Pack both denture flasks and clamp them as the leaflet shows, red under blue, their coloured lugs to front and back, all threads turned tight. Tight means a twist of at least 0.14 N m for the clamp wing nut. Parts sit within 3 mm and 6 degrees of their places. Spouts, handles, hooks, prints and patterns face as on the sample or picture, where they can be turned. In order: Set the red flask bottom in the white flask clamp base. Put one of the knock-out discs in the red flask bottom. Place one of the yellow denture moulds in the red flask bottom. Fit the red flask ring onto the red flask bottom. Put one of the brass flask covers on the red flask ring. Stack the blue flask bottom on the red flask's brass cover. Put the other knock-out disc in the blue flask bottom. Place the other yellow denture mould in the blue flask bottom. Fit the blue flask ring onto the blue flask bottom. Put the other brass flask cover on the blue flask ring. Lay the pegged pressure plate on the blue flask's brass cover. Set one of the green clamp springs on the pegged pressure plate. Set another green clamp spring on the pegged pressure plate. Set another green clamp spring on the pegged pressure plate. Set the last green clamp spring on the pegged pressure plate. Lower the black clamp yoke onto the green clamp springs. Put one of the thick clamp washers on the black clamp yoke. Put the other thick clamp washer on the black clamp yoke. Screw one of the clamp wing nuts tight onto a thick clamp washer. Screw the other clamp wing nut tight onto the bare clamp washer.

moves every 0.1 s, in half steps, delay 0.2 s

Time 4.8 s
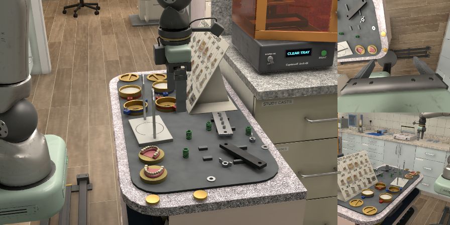C526 R501602479500600500515500401110e415531503

hold
B500504500
B500514500
B500528500
B500541500
B500551500
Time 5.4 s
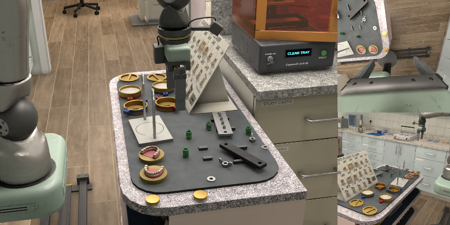C526 R501602485500600500515500401110e414531509

B499557500
B499560500
B500559500
B500555500
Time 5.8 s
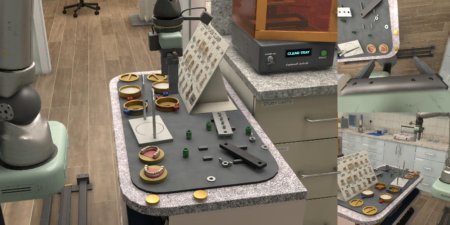C526 R496601509500600500515500401110e410531533

B500549500
B500538500
B500526500
B500512500
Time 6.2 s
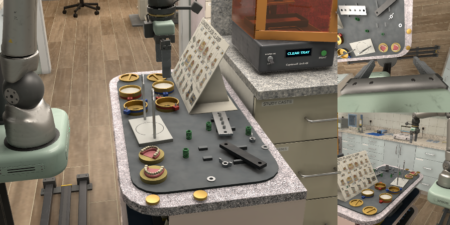C526 R493601532500600500515500401110e407531555

hold
hold
R502500512 B500501500
R501502532
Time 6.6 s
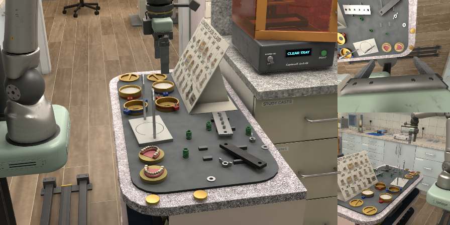C526 R493602534500600500515500401110e406531558

R500518556500502500500
R503536570
R503546582500502500500
R503550586500502500500
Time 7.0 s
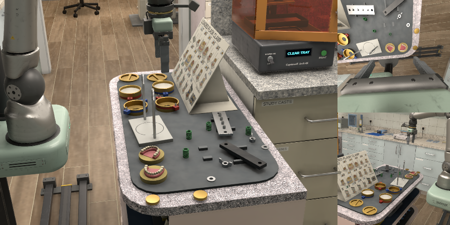C526 R493606545500600500514500401110e405531560

R503552586500502500500
R505554586500502500500
R503554588500502500500
R503554586500504500500
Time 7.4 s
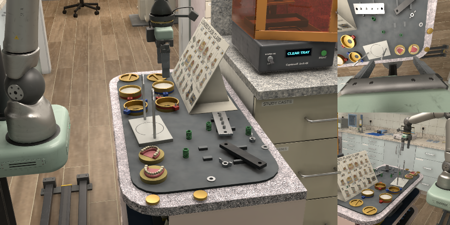C526 R493617565500600499512499401110e407531562

R503554586
R503554586502502498500
R503552586502502498500
R503552588500502500500
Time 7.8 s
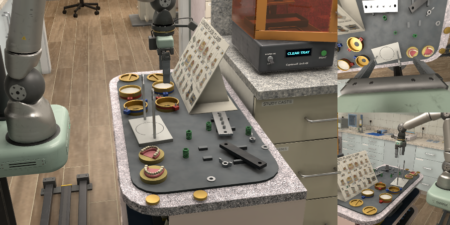C526 R494629584500600499510500401110e414533564

R505554588500502500500
R505554586502502500500
R503552586502502500500
R503554586500502500500
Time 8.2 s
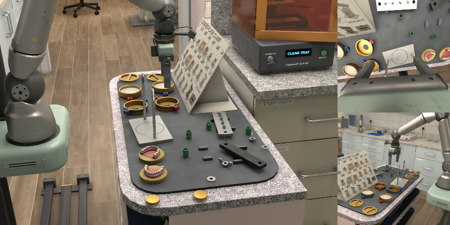C526 R494641604500600500508500400110e425536569

R503554586500504498500
R503554586
R503552586500502500500
R503554584502502500500
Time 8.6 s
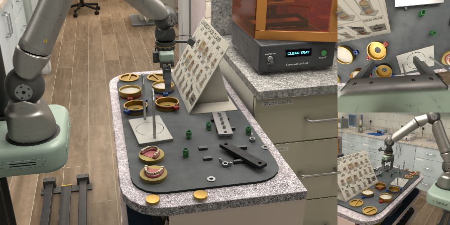C526 R495653623500600499506499400110e436543578

R503554578502502500500
R501552568
R502544546500502498500
R501532520e519520515
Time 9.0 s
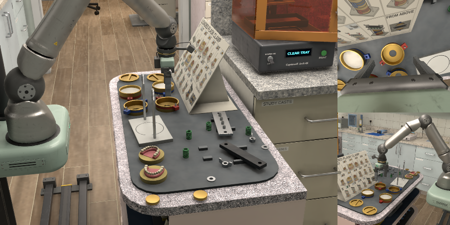C526 R495666640499600500505500400110e445551589

R500516506
hold
hold
R500500500
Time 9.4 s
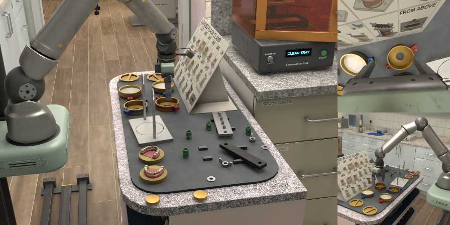C526 R495670643500600500504500400110e447554591

hold
hold
R498504492500500502497
R499508484500502502495
R497514476500504500500
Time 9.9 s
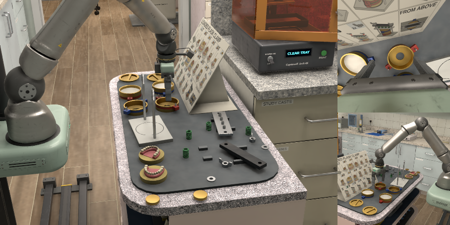C526 R495670642500600500504500400107e448554591

R495522474500504500500
R497530482
R500532490500502500500
R500528496
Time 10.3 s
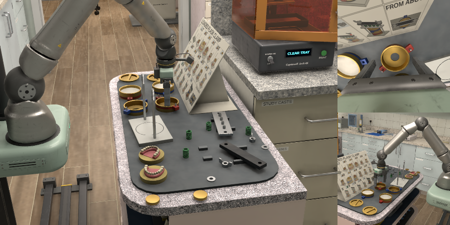C526 R494675638500600500502500400105e449554590

R500520500
R500510502
hold
hold
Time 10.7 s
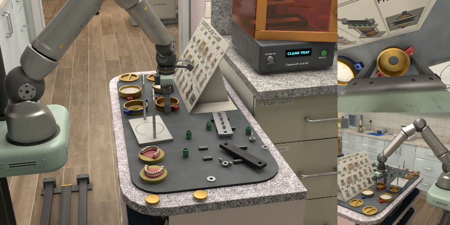C526 R494679637500600500501500400105e450556591

R500500500500500500474
hold
hold
hold
hold
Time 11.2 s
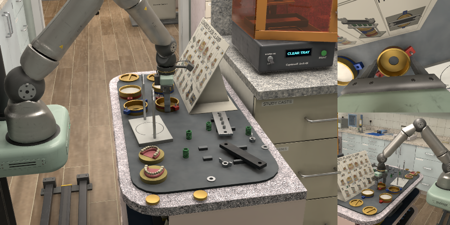C526 R494679637500600500501500400087e450556591

hold
R500486500
R500468498500496500500
R502444494500484500500
R503426484500472500500
R507428464500468500500
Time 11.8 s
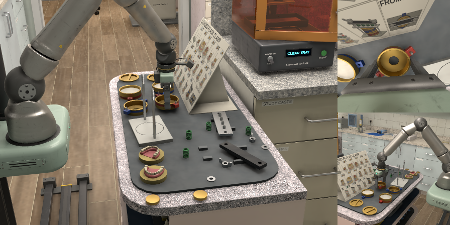C526 R494673637499600500507500400087e448554589

R510442446500466500500
R515464431500466500500
R517482423500466500500
R515494421500466500500
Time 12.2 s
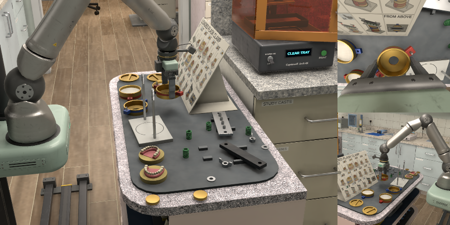C526 R497661626500600500532500405087e443547578

R515500421500466500500
R511502420500468500500
R507502418500468500500
R497502420500466500500
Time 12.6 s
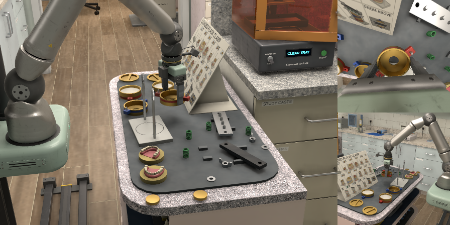C526 R500662608500600500555500417087e443545569

R487504423500466500500
R470504437500468500500
R452504454498468500500
R435504479498468500500e465482485
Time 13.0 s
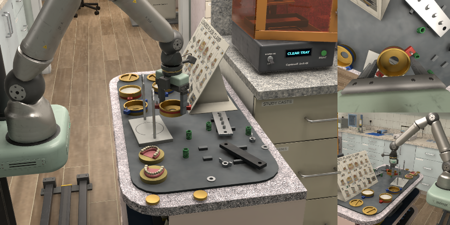C526 R497663591500600500575500434087e439543560

R428508501500468500500
R438524508500470500500
R454540506500472500500
R476538503500478502500
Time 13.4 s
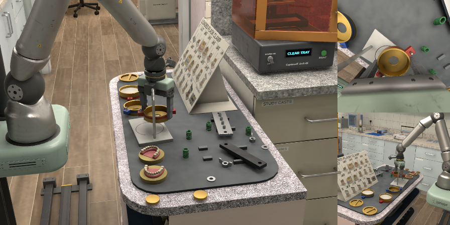C526 R483667589501600500589499454087e433540558

R490526502500488502500
R498512502500494500500
hold
hold
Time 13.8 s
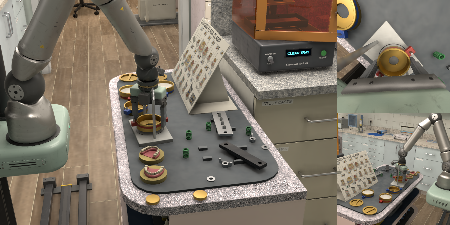C526 R480674590500600500594500465087e437542558

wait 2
R500498500
R498502500500502500500
R498504500
R498502500
R500502500
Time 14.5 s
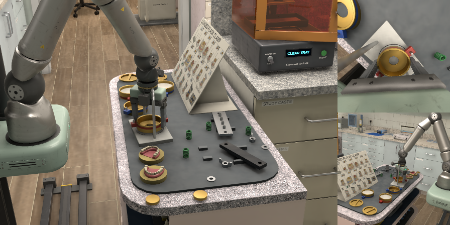C526 R479675590500600500593500464087e438542559

R500502500
R500500500
hold
hold
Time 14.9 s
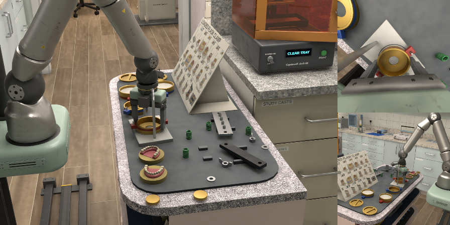C526 R479676590500600500593500464087e438543559

hold
hold
R500502500500500500510
hold
R500500500
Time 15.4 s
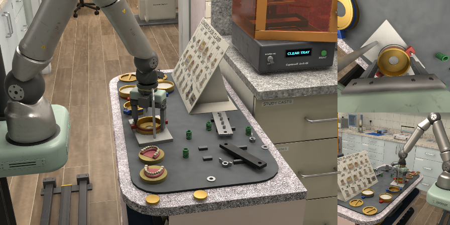C526 R479676590500600500593500464097e439543559

hold
hold
hold
R500484500
R500464500
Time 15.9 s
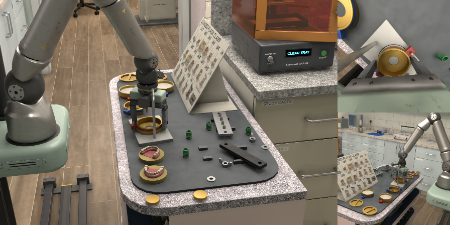C526 R479676590500600500593500464097e439543559

R500438498
R500418492
R501410476
R502414458
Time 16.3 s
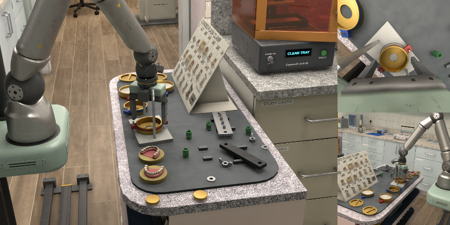C526 R479666590500600500593500464097e428537558

R503430434
R503450416500500500493
R506474404
R504494398500500500490
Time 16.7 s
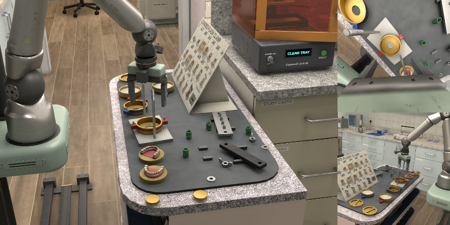C526 R480649578500600500593500464097e412532558

R504508396
R504518398500498500490
R506524398
R506528400498500500489
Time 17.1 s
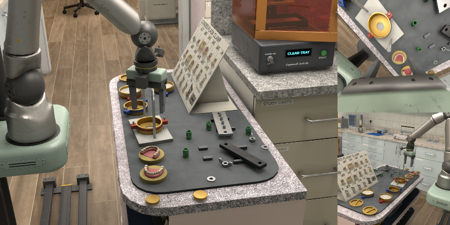C526 R481648556500600500593500464070e411533553

R504532402
R504532402498500500493
R504532400e522522439
R506532400500500500500e520524437
